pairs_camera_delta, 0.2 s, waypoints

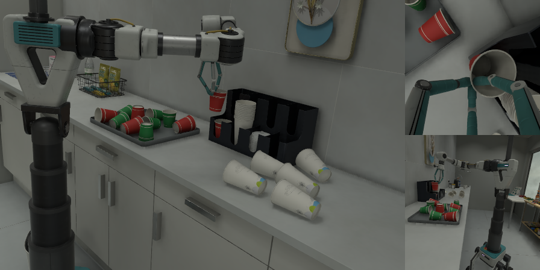R 40 -186 1727, 2 91 42, 94 12 -31, 0, tips 0 -6 199, 6 4 199, -6 3 199. Base. Camera 1486, 8 -95 -31

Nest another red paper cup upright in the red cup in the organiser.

position x=+34 y=+13 z=+2 rotation rx=+3.7 ry=+1.2 rz=-4.3 grip=-1 thumb thumb_x=+0 thumb_y=+2 thumb_z=+0 index index_x=-4 index_y=-2 index_z=-1 middle middle_x=+3 middle_y=-1 middle_z=-1 | base forward=+0 left=+0 turn_left=+0.0
